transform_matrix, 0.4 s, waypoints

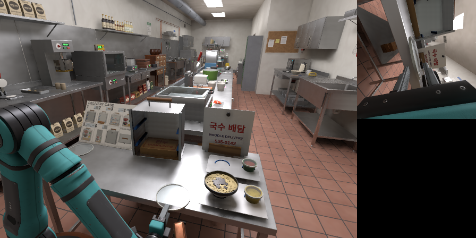R 145 -552 6, 98 -21 0, 0 -1 100, 36. Base. Camera -412 -630 634, 93 5 -36, 6 -100 1
matrix: 0.214 0.001 0.977 0.145 0.977 -0.007 -0.214 -0.552 0.007 1.000 -0.003 0.006; gripper: 0.036
base: 0.000 0.000 0.000

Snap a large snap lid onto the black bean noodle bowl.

matrix: 0.215 0.001 0.977 0.159 0.977 -0.008 -0.215 -0.554 0.008 1.000 -0.003 0.006
